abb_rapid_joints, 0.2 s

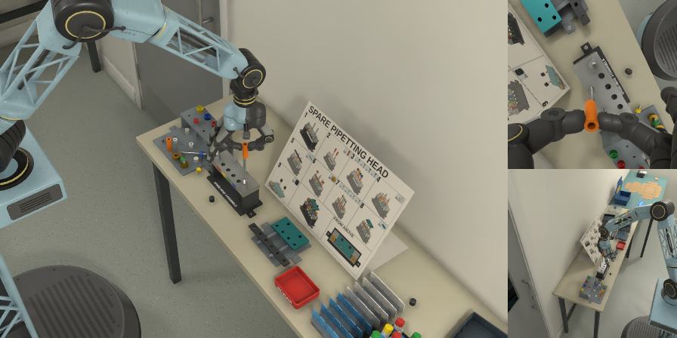R joints 43 33 27 106 -19 47 -152, 651 -241 191, -1 1 -100, -83 56 1, 9, tips 0 -19 157, 30 95 176, 0 14 159, -30 95 176. Torso joints 518. Base. Camera -86 -1351 1509, 39 57 -72, 82 -57 0
MoveAbsJ [43.1,32.9,27.2,105.6,-19.5,46.7,-152.0], vmax, fine, tool0;
g_MoveTo 9.5;
Set_thumb [0.0,-18.7,157.2];
Set_index [30.3,94.9,176.4];
Set_middle [0.0,14.1,159.3];
Set_ring [-30.3,94.9,176.4];
Set_torso [518.4];
Set_base [0.0,0.0,0.0];

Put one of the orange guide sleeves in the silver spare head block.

MoveAbsJ [43.1,33.8,27.2,105.2,-19.3,47.5,-152.2], vmax, fine, tool0;
g_MoveTo 0.0;
Set_thumb [0.0,-13.2,154.2];
Set_index [30.3,94.5,176.6];
Set_middle [0.0,4.3,154.1];
Set_ring [-30.3,94.5,176.6];
